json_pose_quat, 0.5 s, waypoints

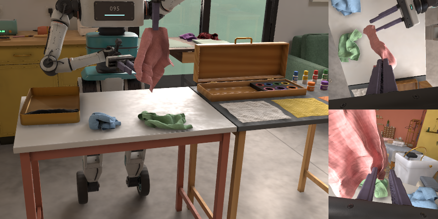R 477 32 184, 96 27 -10, 27 -96 0, 29. L 456 135 376, 0 0 -100, -100 -1 0, 2. Base. Camera 2111 -300 618, -90 27 -35, 27 96 3
{"right": {"position": [0.477, 0.032, 0.184], "rotation": [0.092, -0.736, -0.103, -0.663], "gripper": 0.029}, "left": {"position": [0.456, 0.135, 0.376], "rotation": [0.001, 0.710, -0.704, -0.002], "gripper": 0.002}, "base": [0.000, 0.000, 0.000]}

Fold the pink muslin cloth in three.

{"right": {"position": [0.476, 0.032, 0.184], "gripper": 0.014}, "left": {"rotation": [0.001, 0.711, -0.703, -0.002], "gripper": 0.000}}
